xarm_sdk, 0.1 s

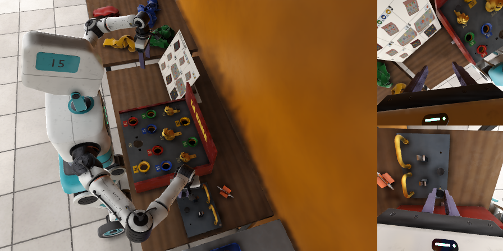R 419 -336 89, 0 1 -100, -99 12 0, 25. L 400 371 328, 0 0 -100, -50 -87 0, 80. Base. Camera 228 -768 1400, 21 52 -83, 95 -30 6
right.set_servo_cartesian([419.2, -335.8, 88.9, -179.9, 0.4, -97.1])
right.set_gripper_position(164)
left.set_servo_cartesian([400.0, 370.5, 328.5, -179.8, 0.2, -30.1])
left.set_gripper_position(531)
base.move(0.0, 0.0, 0.0)

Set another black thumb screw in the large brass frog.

right.set_servo_cartesian([419.9, -334.4, 127.9, -180.2, 0.1, -76.7])
right.set_gripper_position(0)
left.set_servo_cartesian([400.0, 370.6, 328.5, -179.8, 0.2, -30.1])
